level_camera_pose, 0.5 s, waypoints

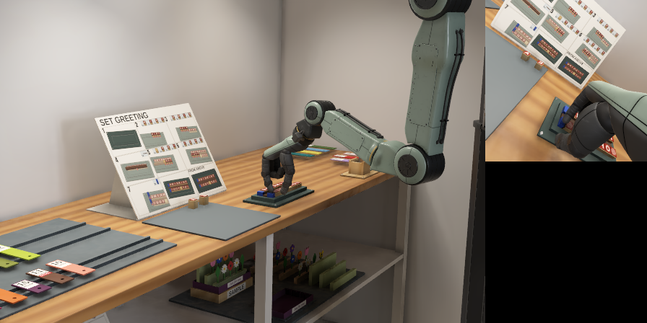R 108 517 2136, 0 100 0, -80 -1 61, 11, tips 20 35 148, 20 78 150, 8 52 89, -14 48 80. Base. Camera 1419, 0 20 98, 100 -1 0
R527629784500600500420499561011t500500500i500500500m500500500r500500500 B500500500

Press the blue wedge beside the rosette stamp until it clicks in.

R527627784500600500420500561012t501500500i500499500
